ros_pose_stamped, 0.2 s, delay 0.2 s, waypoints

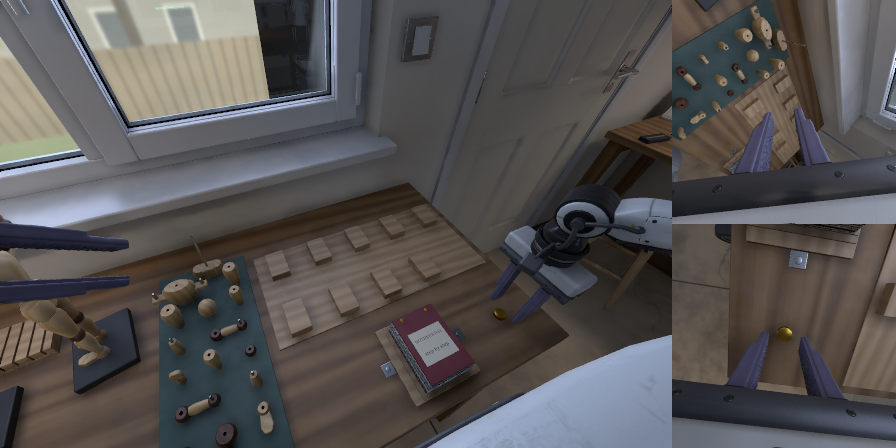R 281 -471 46, 0 0 -100, 100 3 0, 44. L 416 125 320, 45 -46 -77, 80 -18 57, 30. Base. Camera 145 -31 569, 66 -27 -70, -38 -92 0
right_pose: {position: {x: 0.2808, y: -0.4711, z: 0.0456}, orientation: {x: -0.698, y: -0.716, z: 0.001, w: 0.001}}
right_gripper: {position: 0.0441}
left_pose: {position: {x: 0.4165, y: 0.1247, z: 0.3200}, orientation: {x: 0.765, y: 0.546, z: 0.053, w: 0.337}}
left_gripper: {position: 0.0297}
base: {forward: 0.0000, left: 0.0000, turn_left: 0.000}

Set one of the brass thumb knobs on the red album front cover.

right_pose: {position: {x: 0.2808, y: -0.4711, z: 0.0435}, orientation: {x: -0.697, y: -0.717, z: 0.000, w: 0.003}}
left_pose: {position: {x: 0.4164, y: 0.1247, z: 0.3200}, orientation: {x: 0.768, y: 0.541, z: 0.052, w: 0.339}}
base: {forward: 0.0001, left: 0.0000, turn_left: 0.000}
